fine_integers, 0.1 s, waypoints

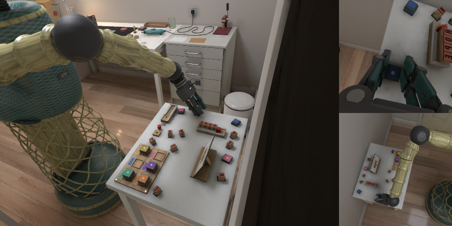R 795 173 793, 57 -7 -82, -11 -99 0, 31. Base. Camera 991 -582 1427, -33 70 -64, 93 35 -10
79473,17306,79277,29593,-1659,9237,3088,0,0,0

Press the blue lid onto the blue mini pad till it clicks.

79442,17293,79265,29590,-1653,9242,1893,42,1,-5
